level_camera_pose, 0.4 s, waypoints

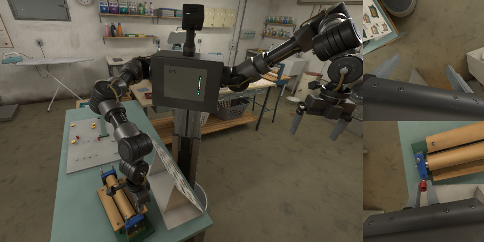R -134 648 416, 1 100 0, -61 1 79, 16. L 441 311 469, 0 100 0, 98 0 -21, 110. Base. Camera 1668, 2 52 85, 100 -5 0
R467662354501600500439501579016 L610578367500600500598500479110 B500500500

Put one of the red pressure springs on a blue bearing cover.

R467670354501600500439501579007
